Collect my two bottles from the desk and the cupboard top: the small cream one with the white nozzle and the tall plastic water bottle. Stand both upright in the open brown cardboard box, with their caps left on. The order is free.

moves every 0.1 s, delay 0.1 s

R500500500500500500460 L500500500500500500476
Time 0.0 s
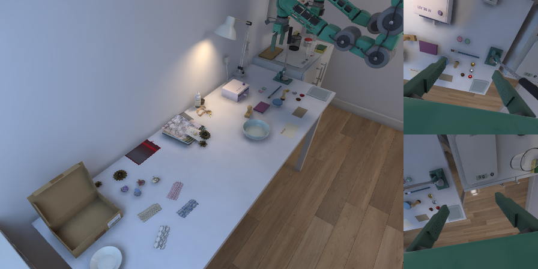C542 R675674699500600500561500579104e752646657 L608678644500600500561500579104e674637580

R500499500500499501460 L501499499501501501500
R500498500501498502460 L502496497502501502500
R499497501503495504500 L505492494504503504500
R498495501505491507460 L509488490506505506500
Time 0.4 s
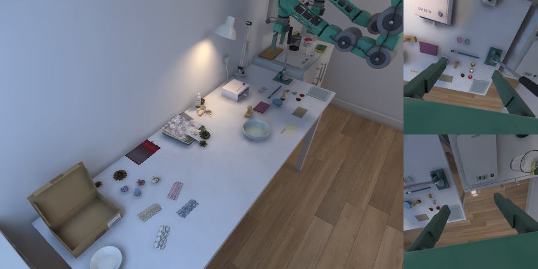C542 R675673699498600501559500581095e752647657 L609677643498600502562499579099e675638579

R498493502506488509460 L513483487508507509500
R499491502507487511460 L515479484510508511500
R498491502507486511460 L516476483512509512500
R497491501507486512460 L517476481512510512500
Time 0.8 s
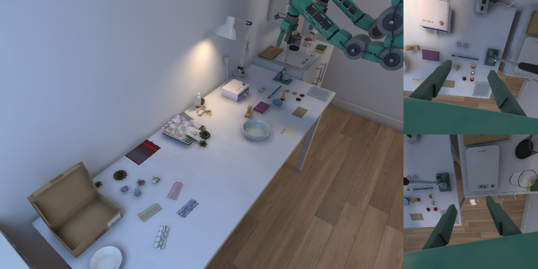C542 R674670700484598508545500589059e756653655 L614669638486598515569499572080e684643569

R497491501507486512460 L516476483511509511500
R497490501507487512460 L514479485509508510500
R497490502507487511463 L510483489507506508500
R497490502506488510500 L507489493505504505500
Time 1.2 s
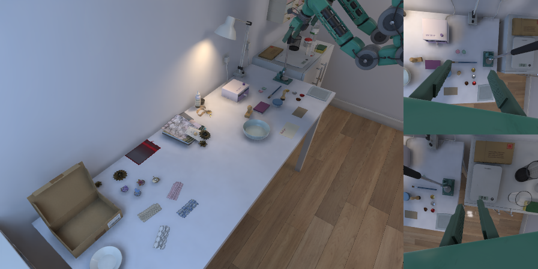C542 R673666700466593513527496596023e761660653 L620660631474591532578500563080e696650557

R498492501505490508500 L504494497
R499495500504493505500 Le491524508
R500498500502496503500 L500500500500500500500
hold
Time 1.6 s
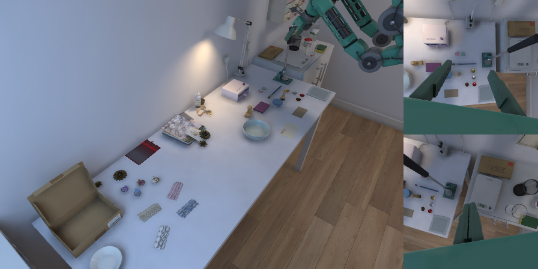C542 R672663700456589514515492598000e765663651 L621658630472589536579500561080e699652554

hold
R499500500
R499502500 L500501500
R500506500e500505500 L500505500e500506500
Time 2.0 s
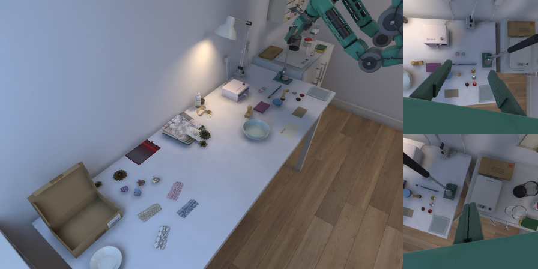C542 R672663700455588514515492599000e765664651 L621658630472589536579500561080e699652554

R500511500e500512500 L500512500e500512500
R500517500e499518500 L500518500e500518500
R500522500e500521500 L500522500e501522499
R500527500e502524499 L500527500e502525499
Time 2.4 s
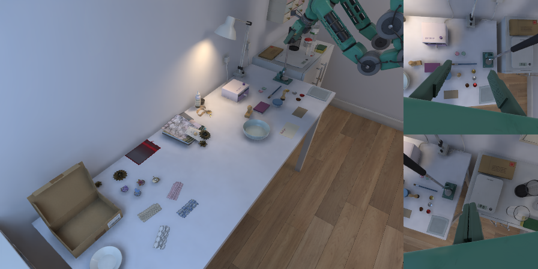C542 R672669700455588514515492599000e765668651 L621664630472589536579500561080e699656554

R500529500e502526499 L501529500e502526498
R500526500e500525500 L500525500e501525499
R500524500e500524500 L500523500e500524500
R500522500e500523500 L499523500e500524500
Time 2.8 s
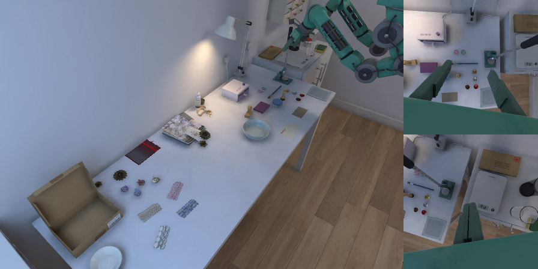C542 R672680700455588514515492599000e766678650 L621675630472589536579500561080e700666554

R500523500e500523500 L500524500e500524500
R500523500e500523500 L500522500e500523500
R500523500e500524500 L500522500e500523500
R500523500e500524500 L500523500e500523500
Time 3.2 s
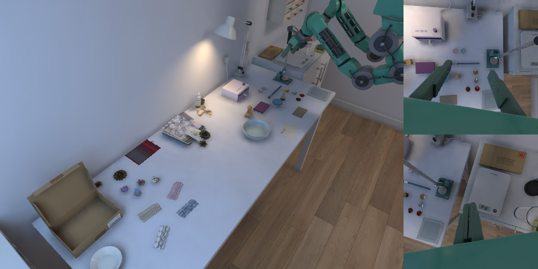C542 R672689700455588514515492599000e766687650 L621684630472589536579500561080e700676554

R500523500e500523500 L500523500e500524500
R500523500e500523500 L500523500e500524500
R500523500e500524500 L500523500e500524500
R500524500e500524500 L500524500e500524500
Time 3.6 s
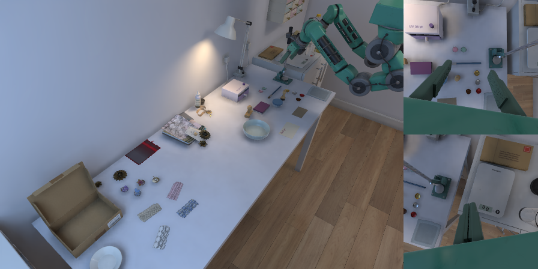C542 R672699700455588514515492599000e766697650 L621694630472589536579500561080e700685554

R500523500e500523500 L500523500e500523500
R500522500e500522500 L500522500e500522500
R500521500e499522500 L500521500e500522500
R500517500e498520501 L500517500e499520501
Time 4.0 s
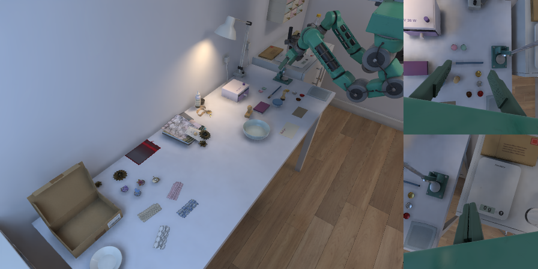C542 R672708700455588514515492599000e766706650 L621703630472589536579500561080e700695554

R500512500e498516501 L500512500e499515501
L500506500e498509500
Le499503500
hold
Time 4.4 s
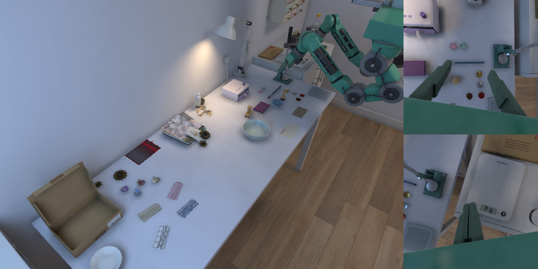C542 R672712700455588514515492599000e765713651 L621707630472589536579500561080e699701554

hold
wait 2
B500501500
B500505500
B500512499
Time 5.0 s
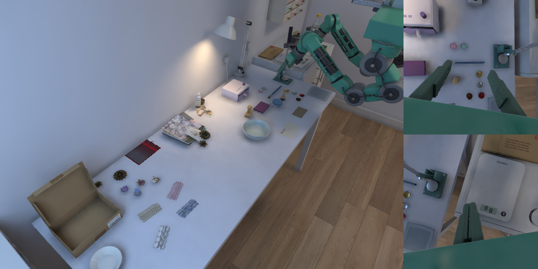C542 R672712700455588514515492599000e765713651 L621707630472589536579500561080e699701554

B500520499
B499528499
B499534498
B499541498
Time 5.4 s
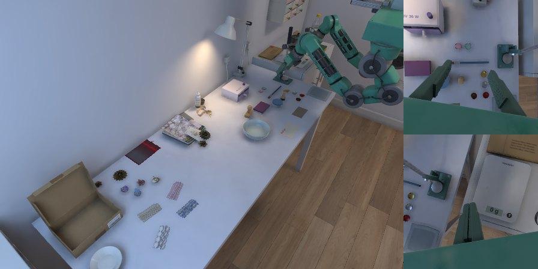C542 R668712695455588514515492599000e761713645 L617707624472589536579500561080e695701548

B500547497
B499553497
B499558497
B499563497
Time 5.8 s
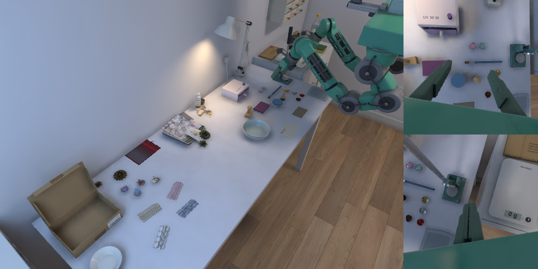C542 R658712680455588514516492598000e750713630 L606707610473589536580500560080e683701534

B499567497
B499569496
B499572496
B499575496
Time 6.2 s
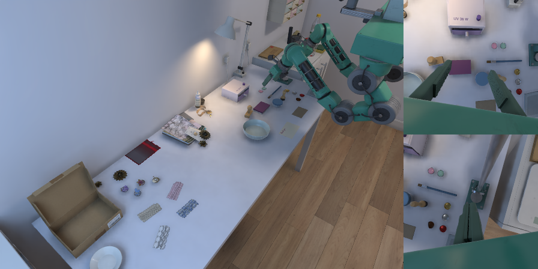C542 R642712659455588515517492598000e734713608 L590707589473589536581500559080e666701512

B499575496
B499576496
B499575496
B499574496
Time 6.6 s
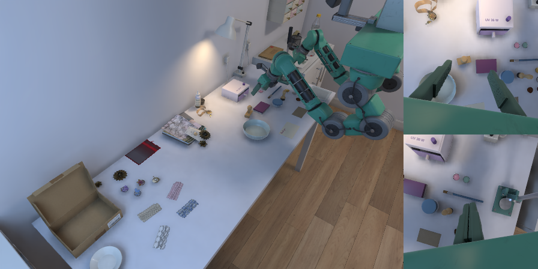C542 R624712635455588515518492598000e715713582 L571707566473589537581500558080e646701488

B499572496
B499570496
B499566497
B499562497
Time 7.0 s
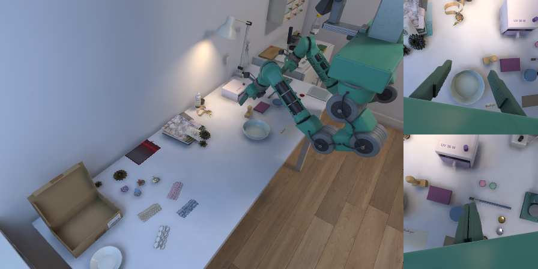C542 R606712612456588516519492598000e697713559 L552707543474589537582500557080e627701465

B499557497
B499552497
B499547498
B499541498
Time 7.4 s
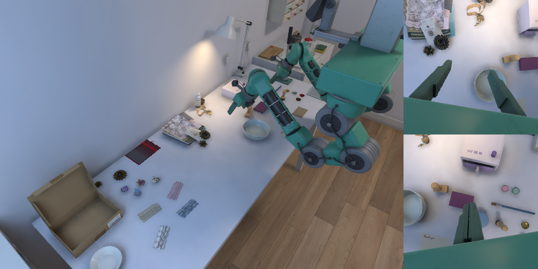C542 R592712593456588516520492598000e682713539 L537707525474589537582500557080e611701446

B500534498
B500527498
B500520499
B499513499
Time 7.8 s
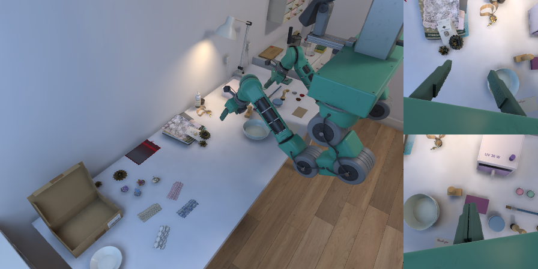C542 R583712582456588516521492598000e673713528 L528707514474589537583500556080e601701435

hold
hold
hold
hold
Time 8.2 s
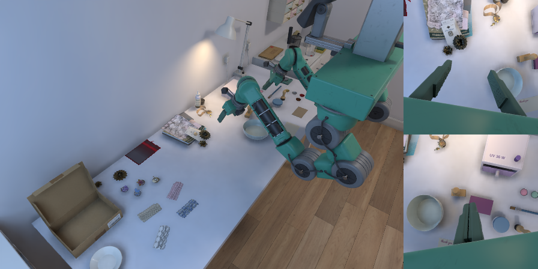C542 R581712580456588517521492598000e671713525 L526707512475589537583500556080e599701433

hold
hold
hold
R495502501500499500500 L498501505
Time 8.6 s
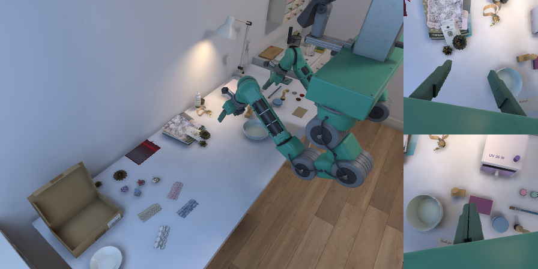C542 R581712580456588517521492598000e671713525 L526707512474589537583500556080e599701433

R488504501501497500500 L495502512e492502509
R477509503502494500500e494501503 L489504524500501500500e482507519
R467512505503491500500e495497503 L484505534e475509527
R456517507503488500500 L481506543500502500500
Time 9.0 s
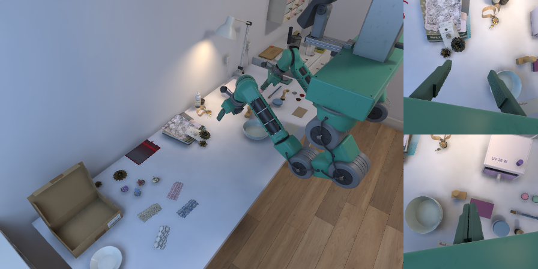C542 R577714580455588516517491598000e668713526 L524708517475589537583500556080e596702436

R449518508503486500500 L480507547500502500500
R444521508503484500500 L478508549501502500500
R444521507504484500500 L477508549501502500500
R445522507504485500500 L478508549501502500500
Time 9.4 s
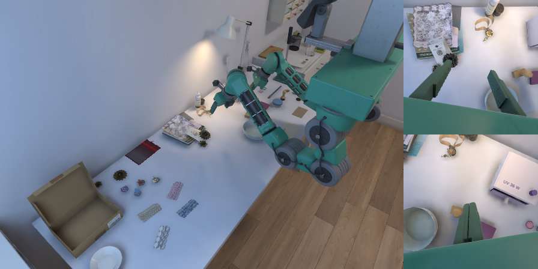C542 R557721584453588511498487599000e658710532 L516711535476589538584500554080e585702450

R447521507504485500500 L479508549500502501500
R452518507504487500500 L479508549501502501500
R459515506503489501500 L478509550501502500500
R471511504502492501500 L478509549501502500500
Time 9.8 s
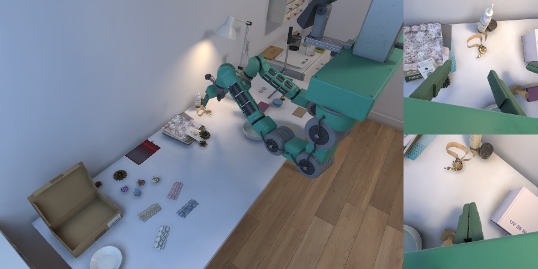C542 R536730586453588506478482596000e644706539 L508714555477589538586500551080e576697463

R482508502501495501500 L479509549
R492503501501497501500 L481508545501502500500
L483507539
R500501500500500500500 L487505529
